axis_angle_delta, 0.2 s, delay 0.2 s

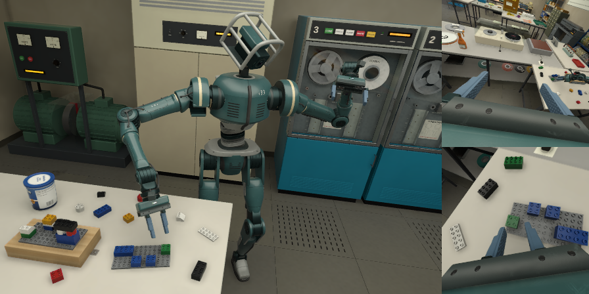R 524 -398 72, 57 22 -79, 36 -93 1, 39. L 330 356 513, 80 -42 -43, -45 -89 3, 110. Base. Camera 1333 -388 818, -87 20 -44, 19 98 7

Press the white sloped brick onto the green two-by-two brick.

right position: -4.9 2.2 0.1; rotation: 0.00 0.00 1.00 17.0
left position: 0.0 0.0 0.0
base: 0.0 0.0 0.0
